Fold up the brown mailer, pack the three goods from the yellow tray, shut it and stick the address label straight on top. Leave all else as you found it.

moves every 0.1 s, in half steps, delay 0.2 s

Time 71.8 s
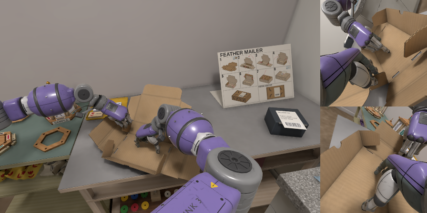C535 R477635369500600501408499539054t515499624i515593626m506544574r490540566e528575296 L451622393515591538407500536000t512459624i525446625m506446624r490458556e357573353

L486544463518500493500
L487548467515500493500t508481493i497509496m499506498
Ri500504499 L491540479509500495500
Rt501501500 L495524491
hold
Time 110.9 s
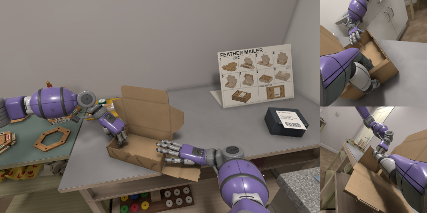C535 R506643354446581523424441529029t556604574i527643597m504653602r481643599e532595275 L445631376501600502407500538006t516466623i522446623m506445623r490456556e360570354

Ri502499501r498498502 Lt500484494
Ri503499501r499498502 Lt500484495m500501499
Ri503499501 Li500501500
Ri503499501r499498502 Lt500485495
hold
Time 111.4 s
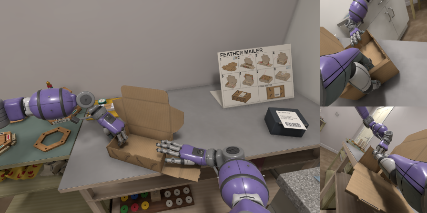C535 R506643354446581522424441529029t556604574i526643597m504653602r481644598e532595275 L445631376503600503408502538008t517467624i523444623m506444623r490456556e359571354

L479540509t500483494i499503499
R500512503r499498503 L485524507t501473489i499508497m500507497r500501500
R500514503 L491506505t502470487i498509496m500508496
R498514501r499497504 L493502503t502469486i498510496m499510495
L494502505t502469486i498510497
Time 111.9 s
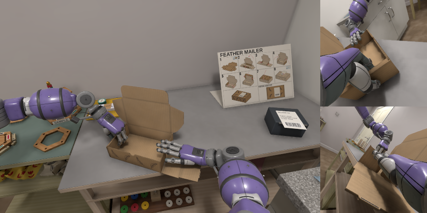C535 R506644354446581522424441529029t556604574i527644596m504653602r482647596e532595275 L445631376502600502407501538006t517466623i523445623m506445622r490455557e359570354

Ri502497503r498494507 Lm499509496
R500512500 Li499510496
Rr498494507
Ri501497503r497494506
Ri501497504 Lt503469485
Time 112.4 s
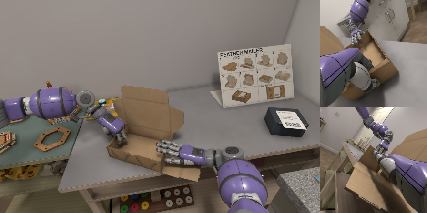C535 R506644354446581523425441529029t556604574i527644596m504653602r483647595e532595275 L445631376502600500407502537004t516465624i522446624m505446623r489455557e359570354

Ri501497504r497494506 L492514506498496501500
Rr497494506 L488526507499496506500
L483538508499498508500
Rr498494506 L480548511499498508500
Rr498496505 L478550510496496508500
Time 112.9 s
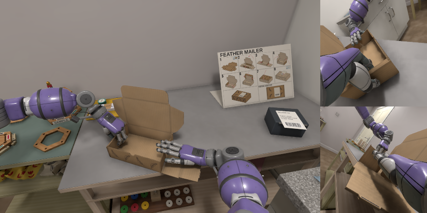C535 R506644354446581523425441529029t556604574i526644596m504653602r482644598e532595275 L445631376501600502407500537003t517465624i522446623m505446623r490456556e359570354

hold
R499504506500500500500i503496504 L499504506499500498500
hold
Ri503497504
Ri502498503
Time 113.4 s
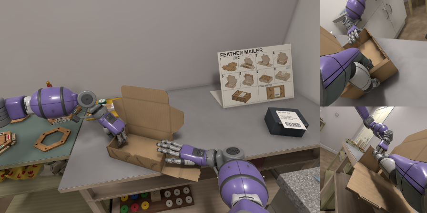C535 R506644354445580523425440529028t556604574i527642598m504653602r482644598e532596275 L445631376498600505408496539003t517464623i523445624m505446623r490456556e360570354

Ri501498502r498496504
Ri501496504r498497503
R498496501i501497503
R497458502496502495500i501499501r498498502
R488422507493504491500r499499501 L500508503496498501500
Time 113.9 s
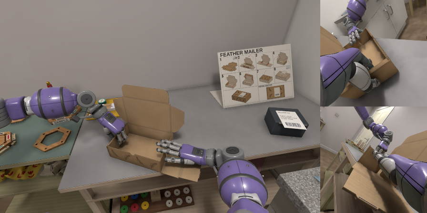C535 R506643355445580523425440528028t556604574i527642599m504653602r482643599e531596275 L445631377499600504408498538003t517464623i523445624m505446623r490456556e360570354

R470408517489508483500i499502497r501502498 L498508504
R452414526487512477500i499503497r502503497e533442487
R443416531486516473500i499502497r502503497e528434503 L498508504496498501500
R443420531485516471500i499501499
R444424529483516473500 L498510504
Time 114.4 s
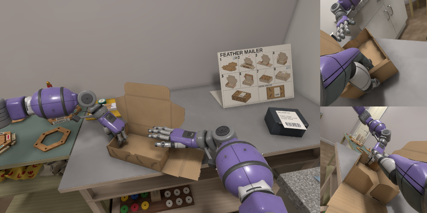C535 R499625358458589520420454538029t556604574i528643597m504653602r482644599e538587270 L445631377499600503408498538003t517464623i523445624m505446623r490456555e360570354

R451432529486514476500 L498510504497498502500
R473460517
R492488506498502497500
R501502502
hold
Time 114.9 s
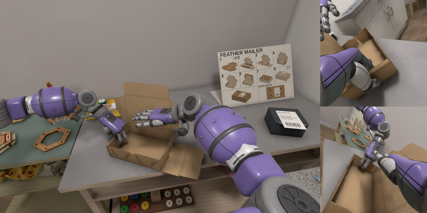C535 R489610363478597514418474551029t556604574i527643597m504653602r483645598e541572277 L445631377499600502407498538003t517464623i523445624m505446623r490456555e361570354

Rt501499501 L498510504497498500500
Rt514488507i497494507m500488511r500497503
Rt523462524i493483516m499444524r501470519
Rt509433540i491475520m501404501r504420515
Rt470413543i492475517m502412464r507404475
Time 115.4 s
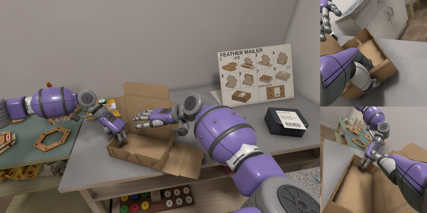C535 R489610363478597514418474551030t564597579i525640601m504645610r483642601e541572277 L445631377499600502407499537003t517464623i523446624m505446623r490456555e360570354

Rt441420526i495478512m502451450r506434448
Rt454452508
Rt477476498
Rt489491498m500500497r500500496
Rm500500499
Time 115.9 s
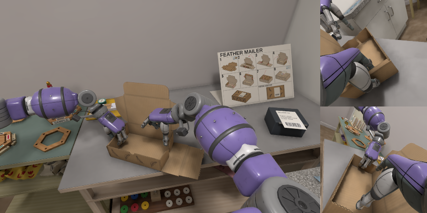C535 R489610363478597514418474551066t524494625i515606623m506544576r490541568e541572277 L445631377499600502407499537003t517464623i523446624m505446623r490456555e360570354

hold
hold
Rt499500500 L495516504497498500500
L491524505496496498500
L488530504496496498500
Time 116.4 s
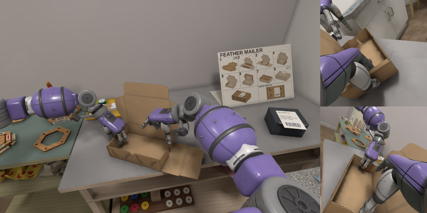C535 R489610363478597514418474551071t516488623i515606624m506544574r490541567e541572277 L445631377499600502407499537003t517464623i523446624m505446623r490456555e360570354

L487536506496496498500
L487538506
hold
L490536503495500504500
hold
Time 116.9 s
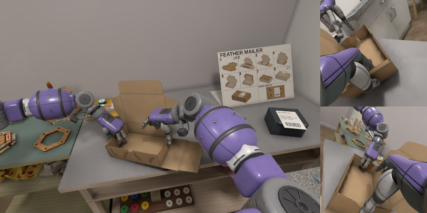C535 R489609363478597514418474551071t515488623i515606624m506544574r490541567e541572277 L444632377503600501407503536003t517463623i523445624m505445622r490457554e358572353

hold
R500502503 L496538501498498507500
L498540501499498508500
L497540500
L496540501497500505500
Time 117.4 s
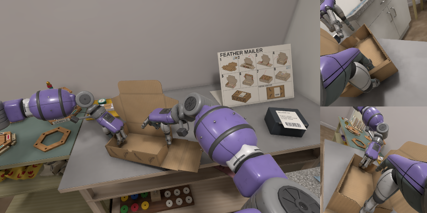C535 R488609363478597514418474550071t515488623i515606624m506544574r490541567e541572277 L444632377503600501406502535003t517464623i523445623m505445622r490457554e358572353

hold
hold
Lt502473488i499509497m500508497
Lt501477491i499507498m500506498
Lt501481493i499505498m500504499
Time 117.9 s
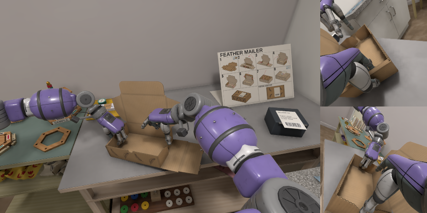C535 R488609363478597514418474551071t515488623i515606624m506544574r490541567e541572277 L444632377502600502407501536003t517464623i523446623m505446622r490457554e359571354

Lt500483494i499504499m500503499
Lt500485495i499503499m500503500
Lt500486495i500502499m500502500
Lt500487496i500502499
L496538501t500488497m500501500r500500502
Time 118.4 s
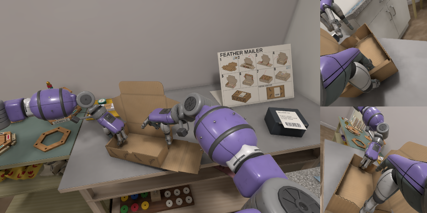C535 R488609363478597514418474551071t515488623i515606624m506544574r490541567e541572277 L444632377501600502407501536004t517465623i523445624m505445622r490457554e359572354

L497538500497500505500t500490497i500501500
L497538500496500508500t499491498i500500501m500500501
L500530497498500510500t500492498
L500520497499500508500t500492498m501500501
L500520497499500508500t500492498i500499501
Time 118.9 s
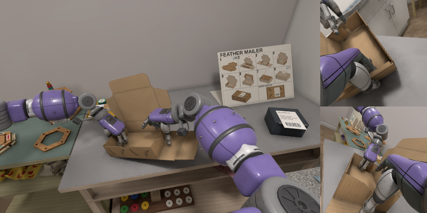C535 R488610363478597513418474551071t515488623i515606624m506544574r490541567e541572277 L444635377499600502407498536006t516466624i523445624m506445623r490457554e360572354

L499520498501500507500
Lt500492498m500499500
hold
Li500497501r500501501
Lt500492498
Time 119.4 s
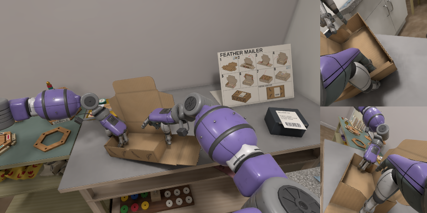C535 R489610363478597514418474551071t515488623i515606624m506544574r490541567e541572277 L445635377494600503407493536007t516467624i523446624m506444624r490456555e362571355

R497500502499498498500t500503501i500492502 L497520500498498504500
R485498507494494489500t500508502i500490502 L499518498502498512500r500501502
R473494511489490480500t500512501i500491501 L502516499505500519500e525482508
R466492515488488476500t500511500i500495500 L503514498509500524500
R467492513487488474500t500503500i500496500 L503512498509500524500
R466492512487486474500t499500500i500499500 L503512498509500524500
